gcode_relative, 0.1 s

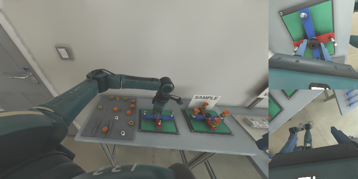R 331 -279 258, 0 0 -100, 0 -100 0, 110. L 475 47 64, 0 0 -100, -99 13 0, 40. Base. Camera 108 36 506, 72 33 -61, 42 -91 0

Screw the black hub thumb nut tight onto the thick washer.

T2 G91 G1 X0.0 Y0.0 Z0.0 A0.1 B0.1 C12.9 S39.9
